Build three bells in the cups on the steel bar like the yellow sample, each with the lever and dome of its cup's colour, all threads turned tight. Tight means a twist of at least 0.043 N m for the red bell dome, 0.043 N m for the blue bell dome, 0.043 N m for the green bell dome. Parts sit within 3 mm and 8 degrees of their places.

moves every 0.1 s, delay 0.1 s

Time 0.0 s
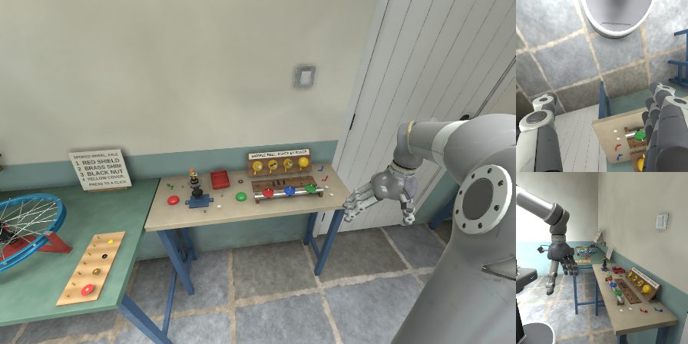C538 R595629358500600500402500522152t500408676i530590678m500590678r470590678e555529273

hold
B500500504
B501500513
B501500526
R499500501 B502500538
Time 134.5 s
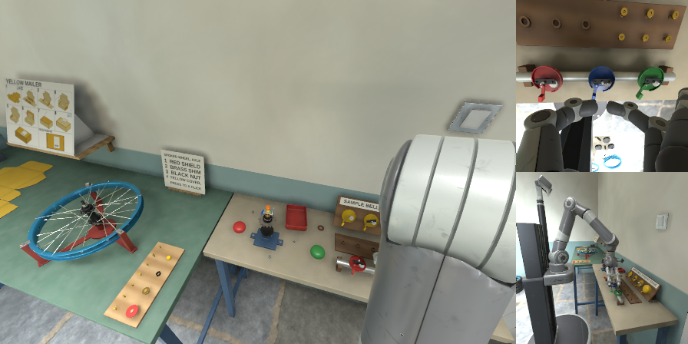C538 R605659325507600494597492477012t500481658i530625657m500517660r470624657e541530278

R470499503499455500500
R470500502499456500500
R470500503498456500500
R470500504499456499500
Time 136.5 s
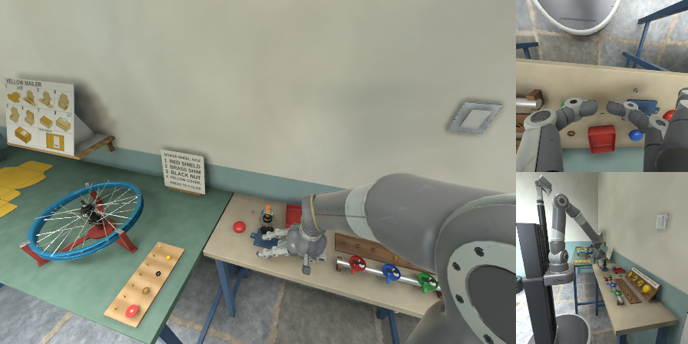C538 R528663343494599515402492516012t500481658i530625657m500517660r470624657e535527263

R457512519e462509522
R465515516e466510519
R474516511e474509517
R487514506
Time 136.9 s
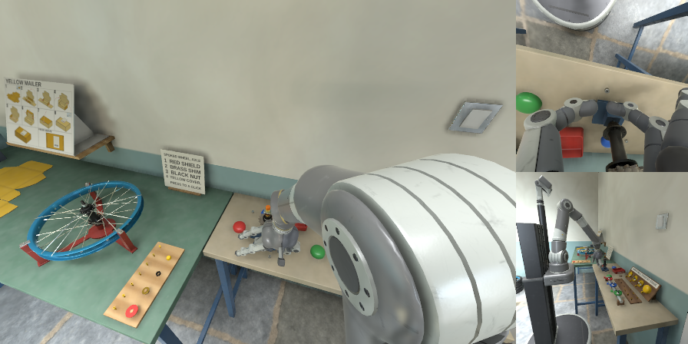C538 R512668350494599514401492509012t500481658i530625657m500517660r470624657e523530270

R496511503
R500507501
R501503500
hold
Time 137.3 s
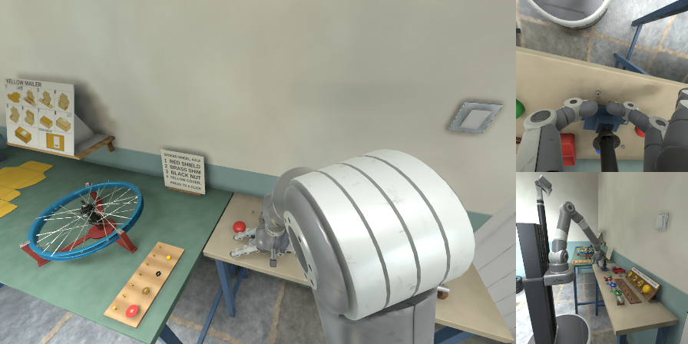C538 R508673352493599514401492510012t500481658i530625657m500517660r470624657e518532275

hold
hold
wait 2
R501505500500497500500
R502511500500495500500
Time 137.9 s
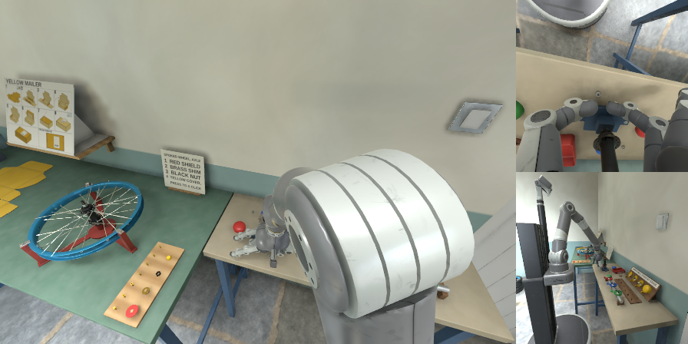C538 R508673352493599515401491510012t500481658i530625657m500517660r470624657e518532275

R502514500501494500500
R501513500501495500500
R501510500500497500500
R501507500
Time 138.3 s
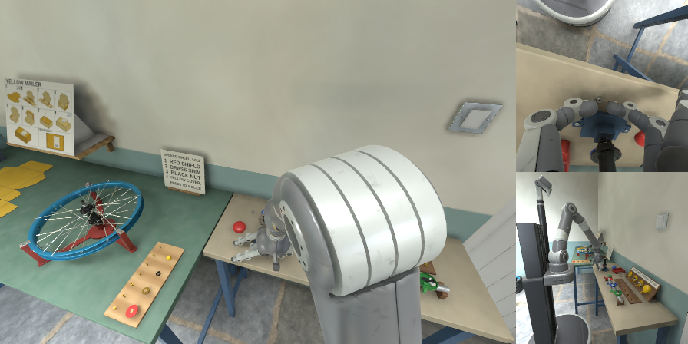C538 R509679352492599514400491502012t500481658i530625657m500517660r470624657e517534280

hold
hold
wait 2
Rt500505500m500495500
R500500500
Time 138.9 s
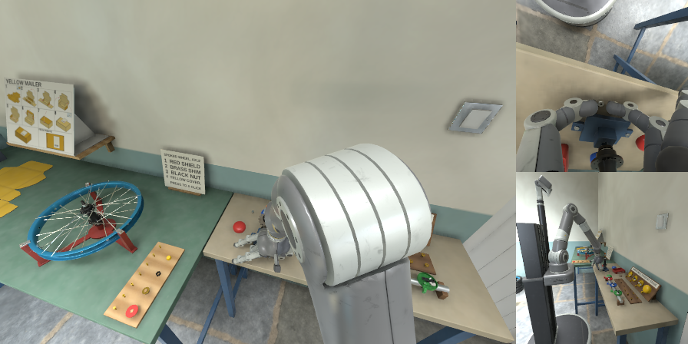C538 R509680352492599514400491501012t500481658i530625657m500517660r470624657e517535280

Rm500495500
Rt500504500m500495500
Rm500495500
Rt500500499i500499501m500498498r500499501
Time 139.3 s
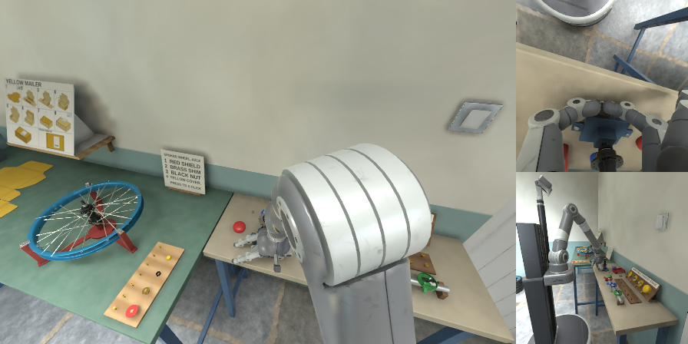C538 R509680352492599514400491501003t500486658i530625657m500512660r470624657e517535280

Rt500501498i500494505m500496497r500495504
Ri500493506r500493506
R500496500t500504498i500492506m500495498r500492506
R500489500i500492506r500492506
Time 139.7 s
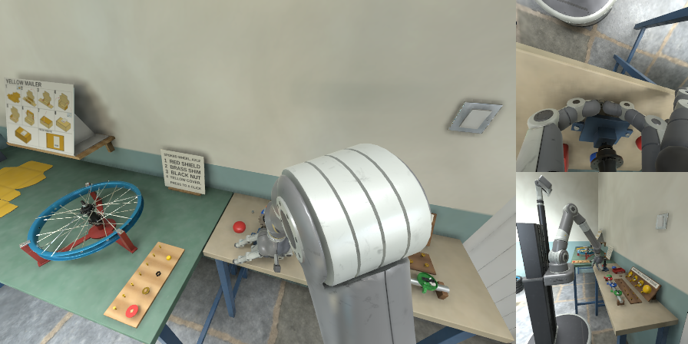C538 R509680352492599514400491501003t500485658i530619662m500511660r470619661e517534280

R505480497i500492506r500492506
R514472491500502500500i500492505r500492505
R526469485500507500500t500503498i500492505r500492505
R537472479499513500500i500493504r500492505
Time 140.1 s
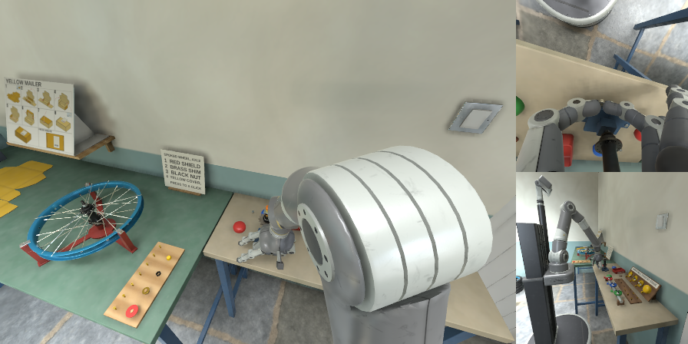C538 R512672350492599515400491502003t500486658i530611668m500512660r470611668e523531273

R543477476499519500500i500493504r500494504
R546482476499523500500i500494503r500494503
R547485477498526500500
R548488480498528499500
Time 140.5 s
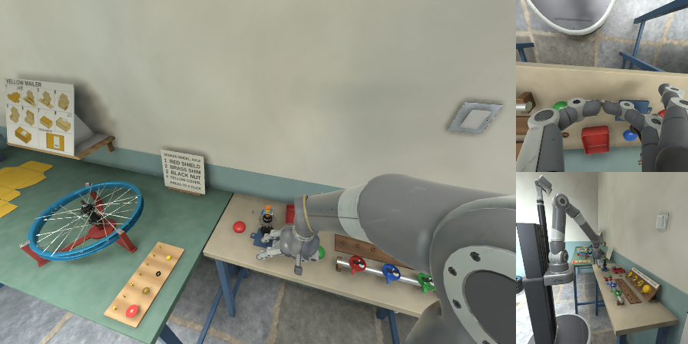C538 R529662340494599516404490528003t500486658i530602673m500512660r470602673e542526258

R548490484498530499500e531502474
R547491487498533499500
R546493492499534500500
R545495496499536500500
